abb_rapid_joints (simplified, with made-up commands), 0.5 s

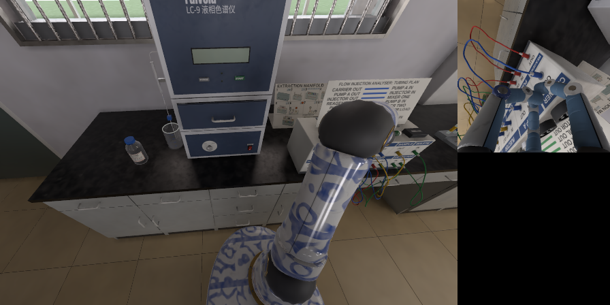R joints 20 24 -37 105 50 47 -81, 460 -338 205, 46 -3 -89, 88 -6 46, 2, tips 0 8 123, 8 5 136, -8 4 136. Torso joints 543. Base. Head -5 47. Camera 20 144 747, 68 -6 -73, -9 -100 0
MoveAbsJ [19.6,24.2,-37.2,105.0,50.4,47.1,-80.8], v10, fine, tool0;
g_MoveTo 1.5;
Set_thumb [0.0,8.0,123.0];
Set_index [8.0,4.6,136.0];
Set_middle [-8.0,4.3,135.8];
Set_torso [542.6];
Set_base [0.0,0.0,0.0];
Set_head [-5.0,47.1];

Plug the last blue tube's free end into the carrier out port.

MoveAbsJ [3.0,20.2,-46.2,94.7,32.6,52.3,-42.4], v200, fine, tool0;
g_MoveTo 49.9;
Set_thumb [0.0,-33.1,133.4];
Set_index [28.5,16.9,133.8];
Set_middle [-28.6,16.5,133.6];
Set_base [0.1,0.0,0.0];
